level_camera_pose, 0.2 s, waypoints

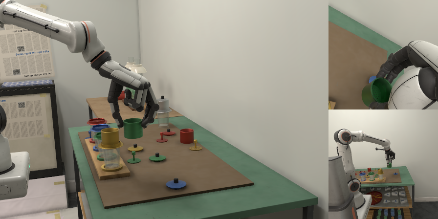R -104 282 1173, 1 100 -1, 100 -1 5, 50, tips 22 29 177, 34 100 178, 9 101 178, -14 60 80, -31 59 72. Base. Camera 1270, -1 21 98, 100 3 0
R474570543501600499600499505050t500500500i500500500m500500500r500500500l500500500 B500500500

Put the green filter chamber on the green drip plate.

R468566554500600500598500521035t500510499i499495499m500495499r499502499l501500500
